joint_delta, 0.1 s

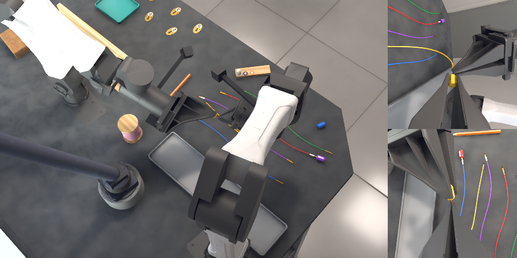R joints 24 0 112 67 58 92, 257 -71 136, -21 49 -85, 92 38 -1, 2. L joints 67 -15 154 -27 90 -113, 247 -43 136, 35 -85 -38, -22 -47 85, 11. Camera -44 -473 1073, 22 40 -89, 77 -64 -9

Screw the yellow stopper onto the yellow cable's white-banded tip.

R500500500500500500498 L500500500499499499525
